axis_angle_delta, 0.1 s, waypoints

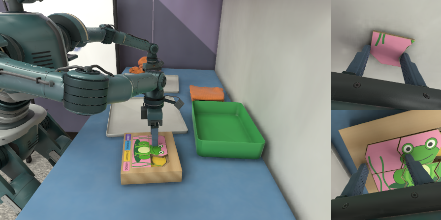R 446 20 56, 0 1 -100, 25 -97 -1, 69. L 294 735 22, 0 0 -100, -77 -64 0, 56. Base. Camera 585 -706 498, -13 90 -42, 99 15 3

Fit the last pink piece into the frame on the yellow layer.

right position: 0.0 -0.1 0.7; rotation: -0.80 -0.59 -0.13 0.1
left position: 0.0 -0.1 0.9; rotation: 0.22 0.64 -0.74 0.4; gripper: 4.8
base: 0.0 0.0 0.0
